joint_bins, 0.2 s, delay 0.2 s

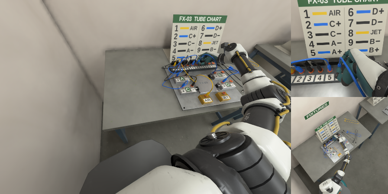R joints 20 78 62 106 -50 9, 493 -678 57, 37 49 -79, 82 -58 3, 2, tips 18 35 106, 19 58 108, 7 45 63, -10 43 56, -22 42 51. Torso joints 208. Base. Head -27 48. Camera 141 -41 487, 46 -30 -84, -45 -89 7

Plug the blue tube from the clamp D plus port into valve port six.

130 125 126 125 128 126 0 128 128 128 128 128 128 128 128 128 128 128 128 128 128 128 128 128 128 128 128 128
